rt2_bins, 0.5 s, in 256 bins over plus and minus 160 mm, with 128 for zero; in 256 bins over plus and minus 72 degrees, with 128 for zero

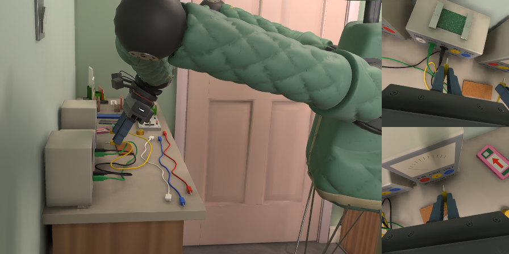R 738 -60 57, 49 10 -87, 20 -98 1, 9. L 693 90 72, 46 19 -87, 38 -93 -1, 9. Camera 356 1297 448, 11 -96 -26, -99 -13 5

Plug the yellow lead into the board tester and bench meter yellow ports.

0 141 134 126 128 129 135 254 143 124 115 128 128 121 255
